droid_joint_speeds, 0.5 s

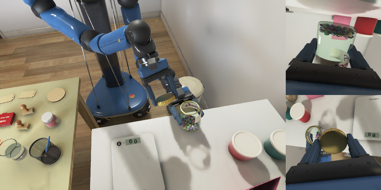R joints -41 76 47 -11 -85 -154, 699 264 187, 58 25 -77, 25 -96 -13, 67. L joints 14 22 103 5 -40 -8, 737 360 81, 98 18 -9, -17 98 7, 79. Torso joints 447. Camera 1032 163 649, -61 5 -79, 16 99 -6

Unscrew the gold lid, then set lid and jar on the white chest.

[-0.08, -0.31, -0.04, -0.18, 0.47, -0.09, 0.32, 0.38, 0.21, -0.24, 0.50, -0.25, -0.33, 0.30, 0.000]
